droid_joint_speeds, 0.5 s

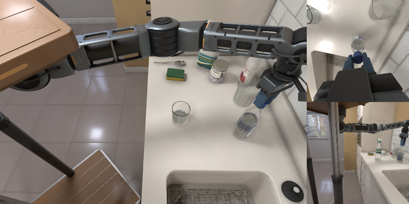R joints 23 90 78 48 -82 -98 -141, 819 -517 544, 0 -1 -100, 94 -34 1, 30. Torso joints 434. Camera 302 -538 1051, 40 45 -80, 72 -69 -3

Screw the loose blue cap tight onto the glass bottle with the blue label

[0.00, 0.05, 0.09, 0.00, -0.08, 0.03, 1.92, 1.00, -0.008]
